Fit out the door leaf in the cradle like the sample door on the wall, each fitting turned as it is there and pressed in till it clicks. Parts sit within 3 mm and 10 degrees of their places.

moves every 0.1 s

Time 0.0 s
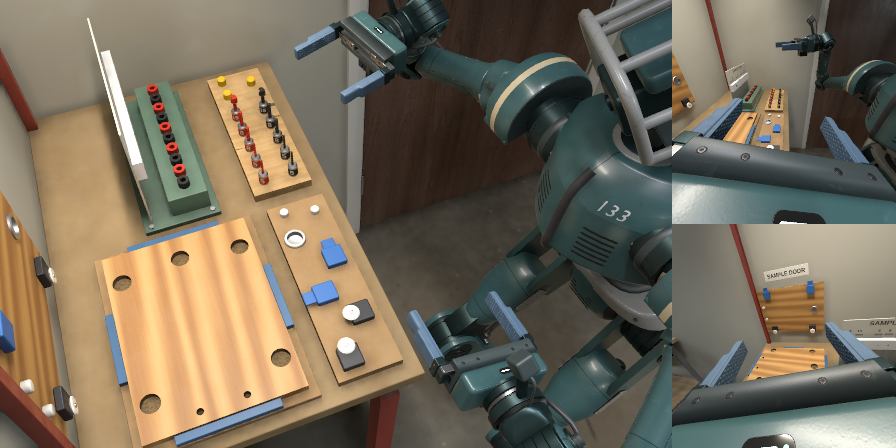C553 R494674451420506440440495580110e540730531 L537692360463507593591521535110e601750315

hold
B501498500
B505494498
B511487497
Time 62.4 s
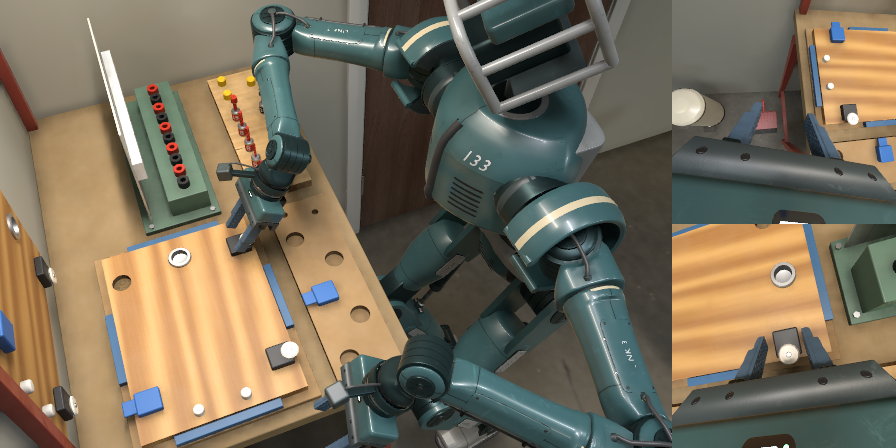C553 R453758435450584480464500593048e471706520 L494736334441580493490501600060e597711316

R520490487500500501500
R531496480499500502500
R539499476499500503500
R542500474499500503500e496499455
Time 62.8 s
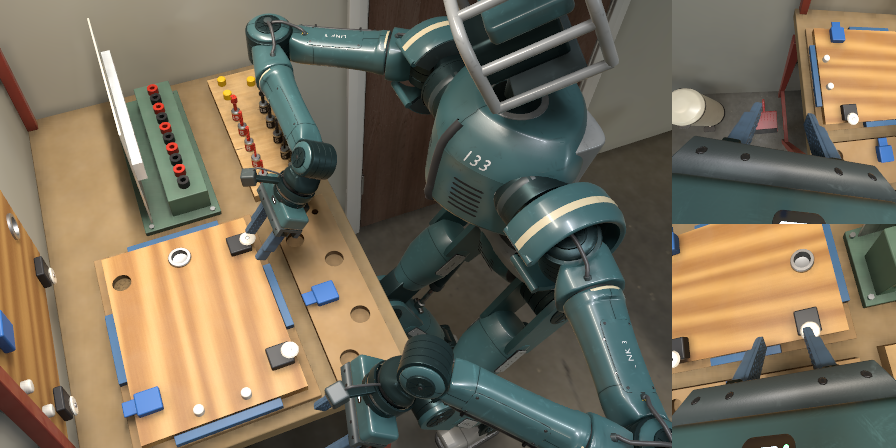C553 R465755427448583479464500593052e469706509 L494736334441580493490501600060e597711316

R542500473499500502500e499498451
R542500473499500502500e501499451
R542501474499500502500
R540501475499500503500e509496449
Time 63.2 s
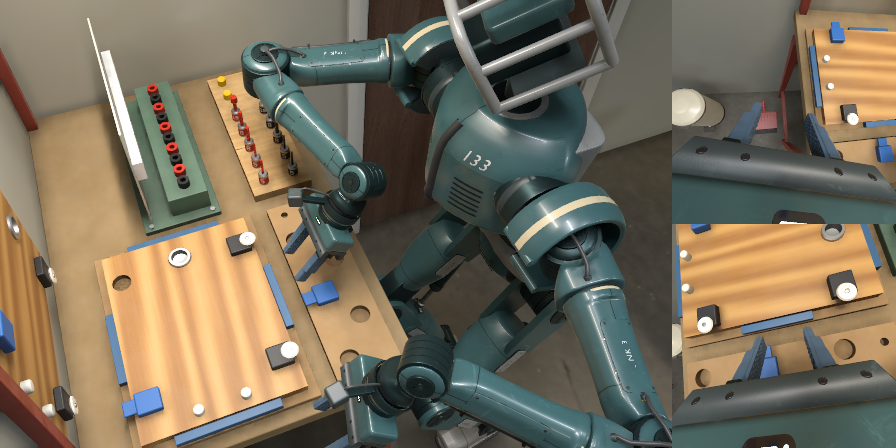C553 R481755417445581479464500593052e470705488 L494736334441580493490501600060e597710316

R532501481e511488458
R521500487499500501500e508489474
R511500494
R503500498500500500500
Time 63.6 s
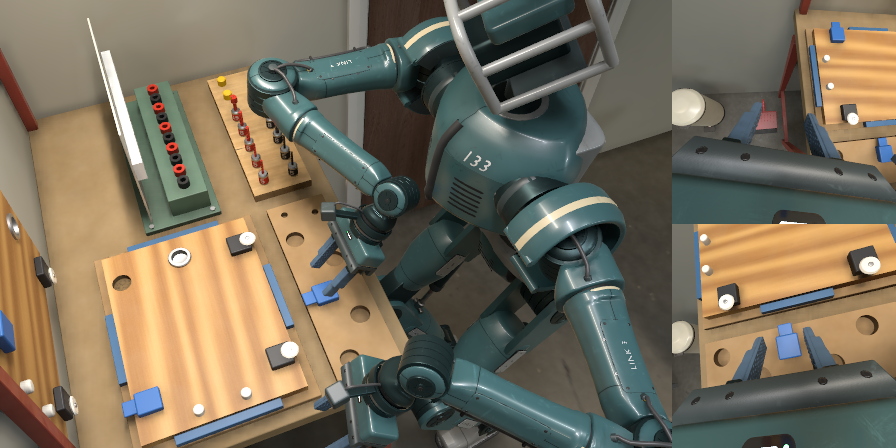C553 R494755410443579478464501593052e473702475 L494736334441580493490501600060e597711316

hold
hold
R500506500
R501512500
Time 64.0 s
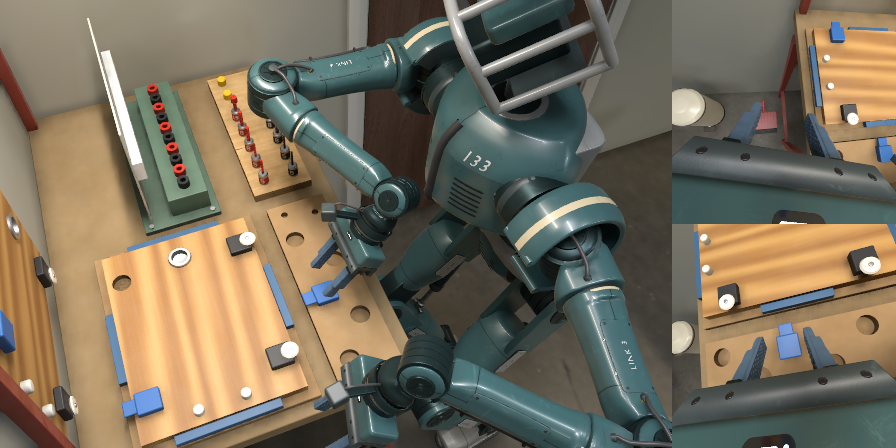C553 R494755409443579478464500593052e473702475 L494736334441580493490501600060e597711316

R501520500
R501525501
R500522501
R500516500
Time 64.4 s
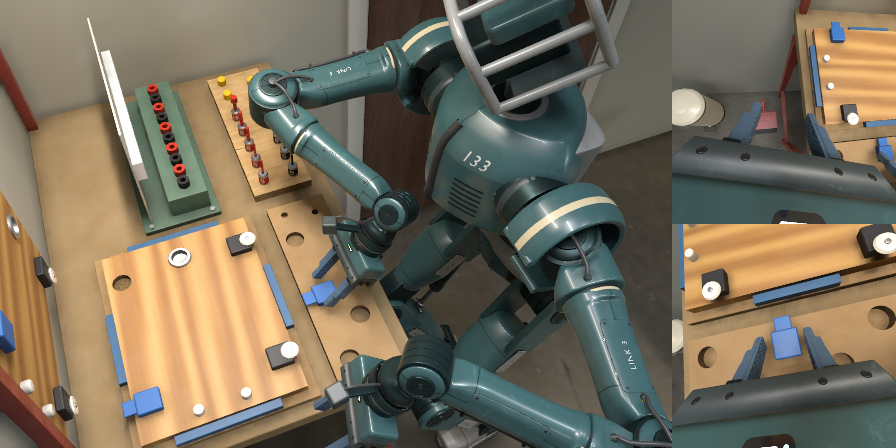C553 R494765410443579478464500593052e473708474 L494736334441580493490501600060e597711316

hold
R501503500
hold
R500500500500500501460
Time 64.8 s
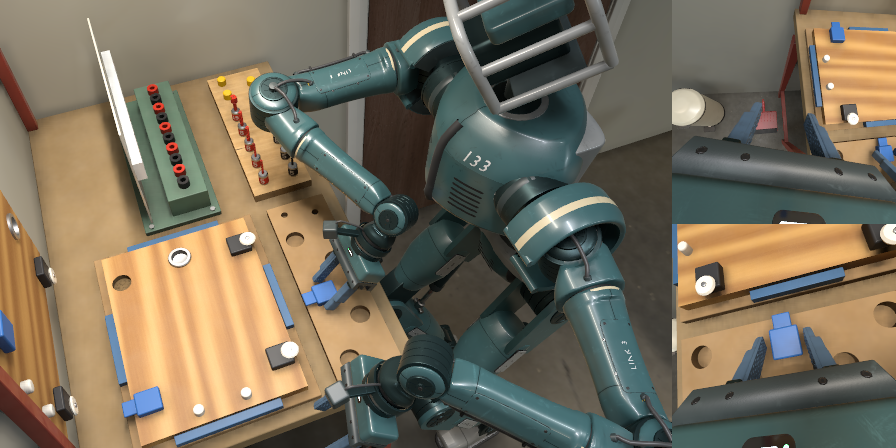C553 R494767409443579478464500593052e473709473 L494736334441580493490501600060e597711316

R499500500500500501460
R500500500500500500460
R500500500500500500460
R500500500500500500490
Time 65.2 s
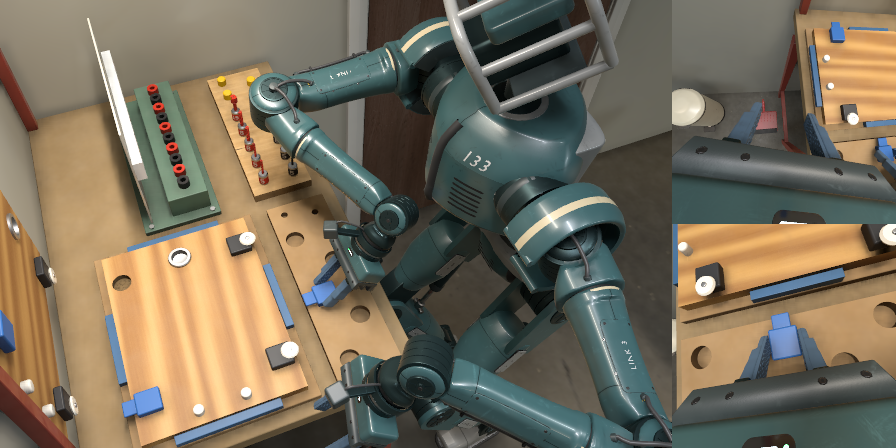C553 R494767409442579478464500593038e473709473 L494736334441580493490501600060e597711316

R500500500500500500490
R500495500500500500490
R500487500
R498478500
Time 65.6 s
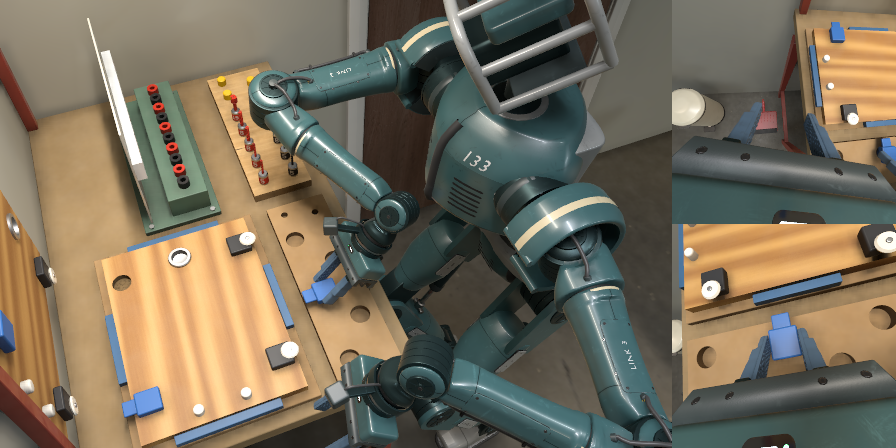C553 R494765409442579478464500593038e473708473 L494736334441580493490501600060e597711316

R496470500
R485474501
R470486501e494488522
R456495500e493493528
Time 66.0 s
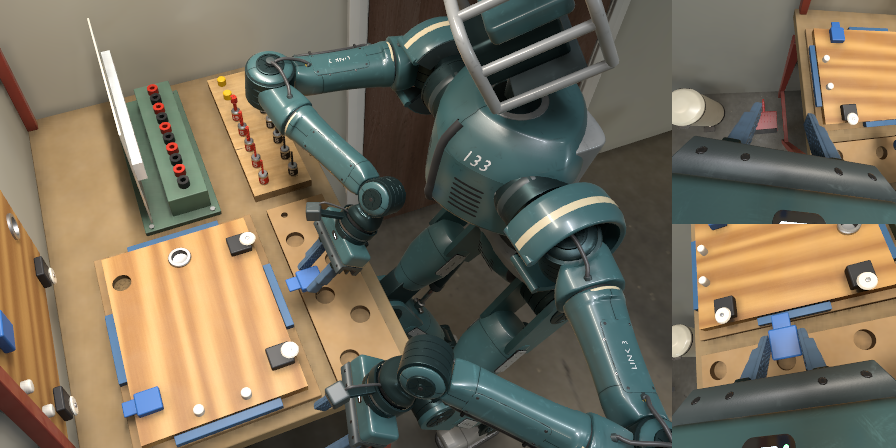C553 R487755410442579478464500593038e472702479 L494736334441580493490501600060e597711316

R449499500e493496531
R446500501
R445500501
R445500501500500500500
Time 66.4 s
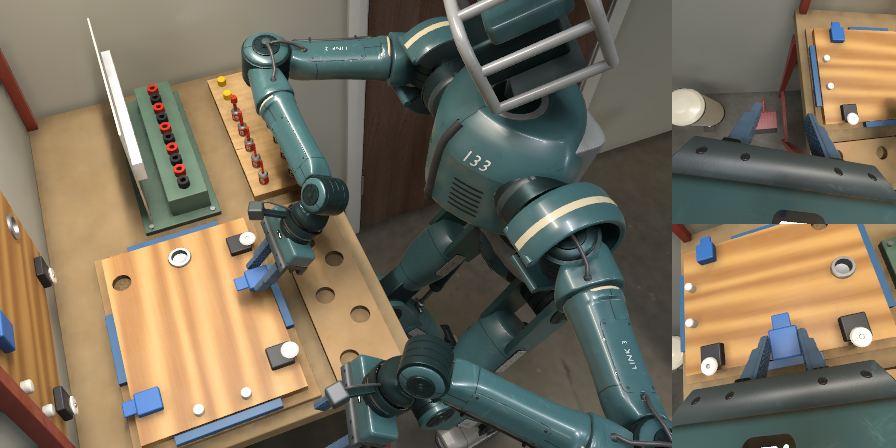C553 R462755410442579478464500593038e469701491 L494736334441580493490501600060e597711316

R446501500
R446500500
R445500501e500499508
R445500501
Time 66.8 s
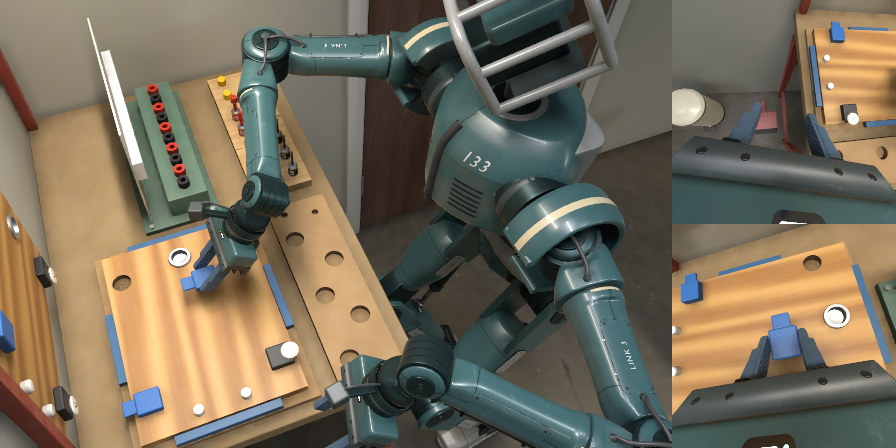C553 R438755410442579478464500593038e469702497 L494736334441580493490501600060e597711316

R446499500
R446501500
R447505500
R455506500
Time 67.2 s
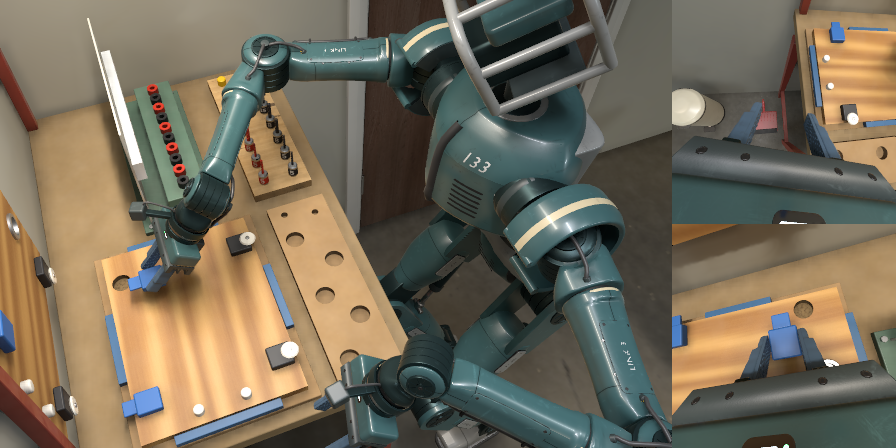C553 R414756411443579478464500593038e469705495 L494736334441580493490501600060e596712316

R468506499
R482504499
R494502499
hold
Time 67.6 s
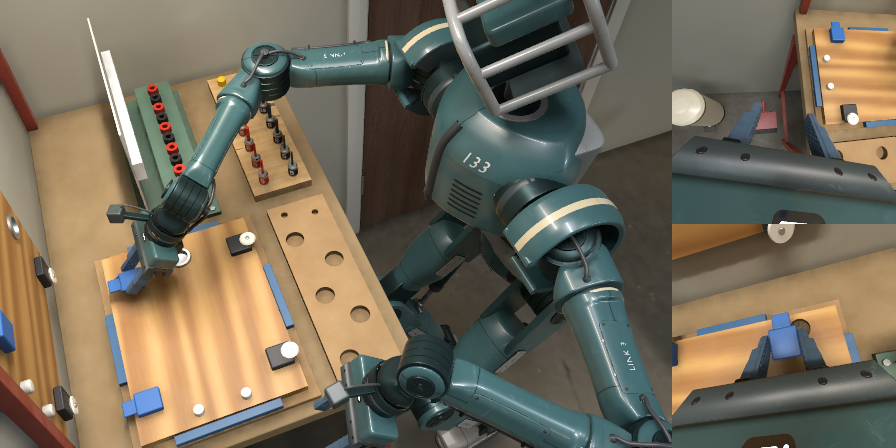C553 R407758411442579478464500593038e469707492 L494736334441580493490501600060e596712316

hold
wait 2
R495501503
R489503506
R483505509500500499500
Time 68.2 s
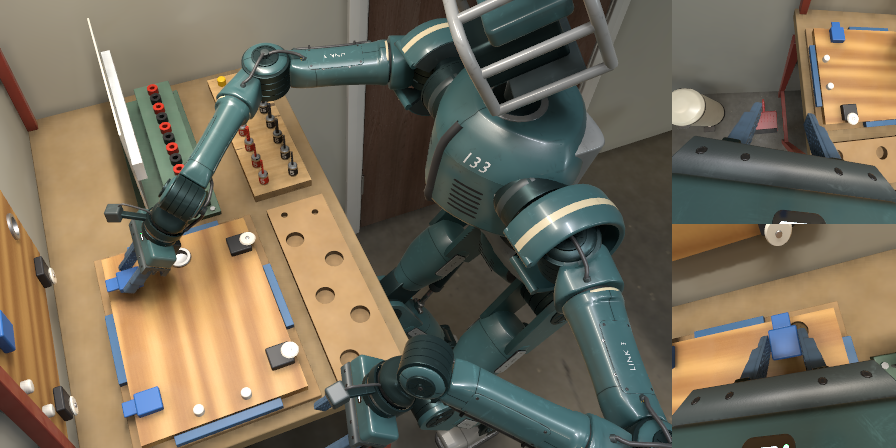C553 R405758412442579478464500593038e469707492 L494736334441580493490501600060e596712316

R482506510
R487506507
R494506503
R499507500
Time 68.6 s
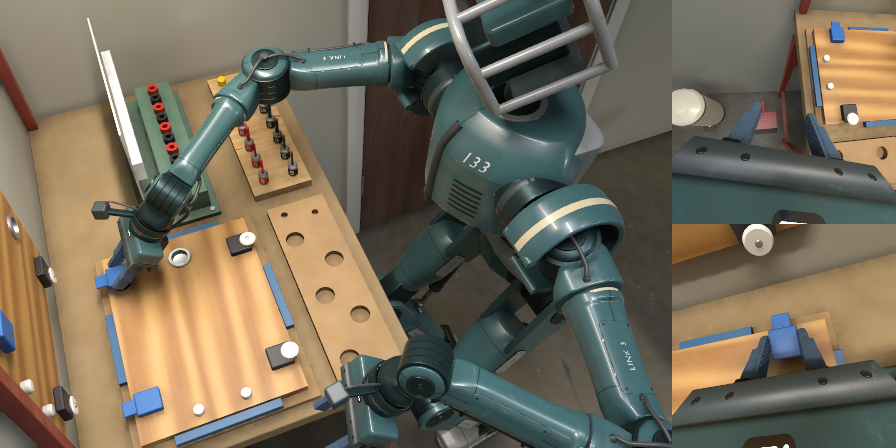C553 R400760415443579478464500593038e469709492 L494736334441580493490501600060e596712316

R500508500500499500500
R500507500
R500506500
R500504500
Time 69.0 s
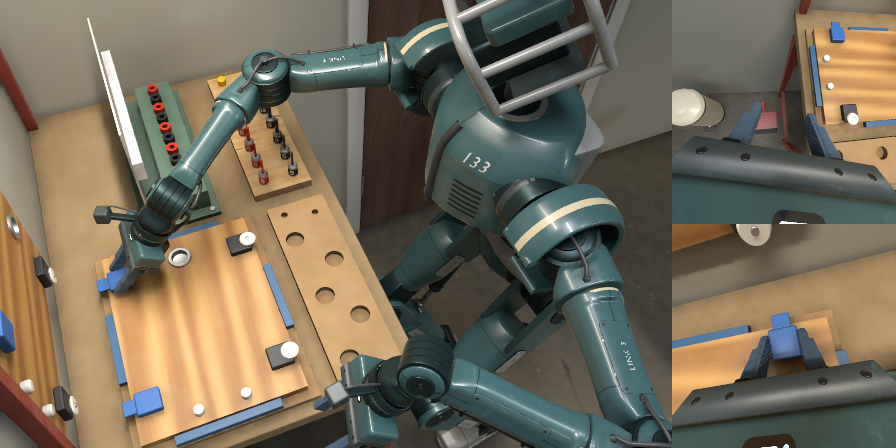C553 R400764415443579477463500593038e469711492 L494736334441580493490501600060e596712316

hold
hold
hold
R501506501500500499500
R502512501501500498500
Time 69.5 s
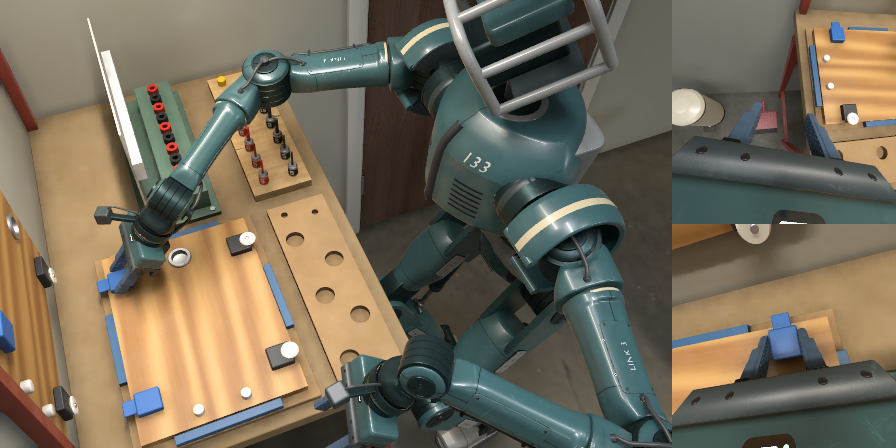C553 R400764415443579477463501593038e469711492 L495736334441580493490501600060e596712316

R502518502502501497500
R503523503503501496500
R503528503503500495500
R504531504503500494500
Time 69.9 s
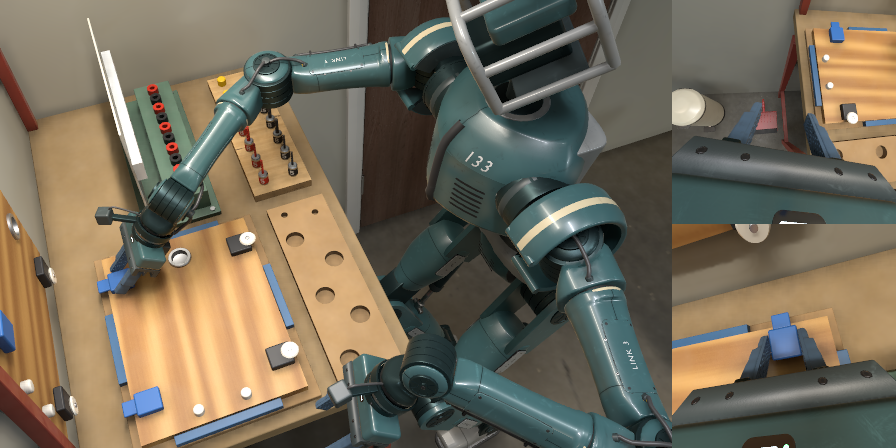C553 R400764415442578477464500593038e469712491 L495736335441580493490501600060e596711316

R504532504
R503530504
R503521503503500495500
R502511502502500497500e500498499
R501504501501500498500
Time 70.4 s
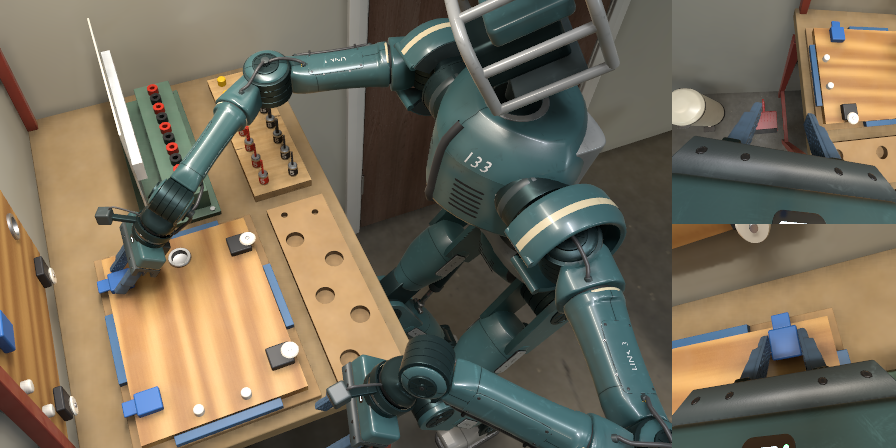C553 R400764415442578477464500593038e469711492 L495736334441580493490501600060e597711316

R500499500500500499500
R500498500
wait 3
R500500500500500500500
hold
